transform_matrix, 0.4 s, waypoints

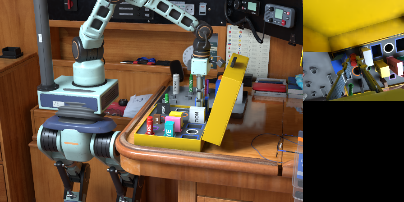R -15 -479 101, 0 0 -100, -100 0 0, 22. Base. Camera -1704 -760 720, 91 26 -34, 27 -96 -1
matrix: 0.005 -1.000 0.000 -0.015 -1.000 -0.005 0.001 -0.479 -0.001 0.000 -1.000 0.101; gripper: 0.022
base: 0.000 0.000 0.000

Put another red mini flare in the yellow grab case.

matrix: 0.005 -1.000 0.002 -0.016 -1.000 -0.005 0.001 -0.480 -0.001 -0.002 -1.000 0.100; gripper: 0.037
